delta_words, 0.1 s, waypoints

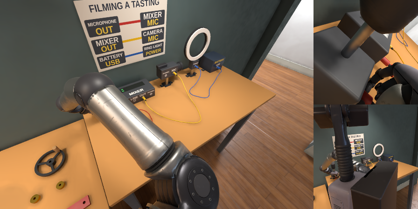R -277 531 448, -2 99 16, 88 -6 48, 6, tips 15 25 90, 16 51 92, 6 38 52, -9 36 47. Base. Head -62 46. Camera 550, 0 72 70, 100 0 0

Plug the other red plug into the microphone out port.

R right 12 up 21 near 17 tipaway 0 open 10t499493500i498509500m500499505r500499504 B500500500 E501500
